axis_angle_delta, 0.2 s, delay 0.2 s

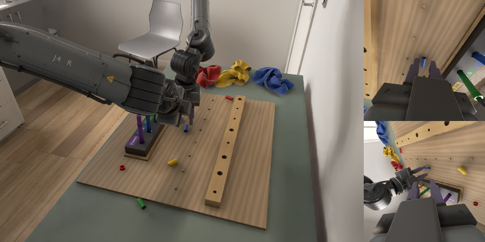R 197 -146 987, 0 71 -70, 0 -70 -71, 29. L 171 -13 867, 0 0 -100, -98 -19 0, 28. Base. Camera 397 -755 1426, -25 77 -59, 95 30 -1

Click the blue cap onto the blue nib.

right position: 0.0 0.0 0.0; rotation: -0.52 0.62 -0.59 0.1
left position: 0.1 0.2 -2.8
